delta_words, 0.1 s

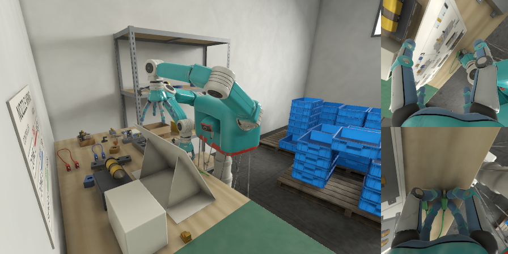R -29 493 901, 0 100 0, 99 0 12, 20, tips 0 -18 121, 15 0 119, 0 16 120, -16 0 120. L -148 209 807, 0 100 0, -43 0 90, 126, tips 0 73 123, 73 0 123, 0 -73 123, -73 0 123. Base. Camera 510, 0 30 95, 100 1 0

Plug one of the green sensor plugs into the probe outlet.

R down 1 tipaway 0 open 15t500494502i508500504m500510504r491500504 L right 0 tipaway 0
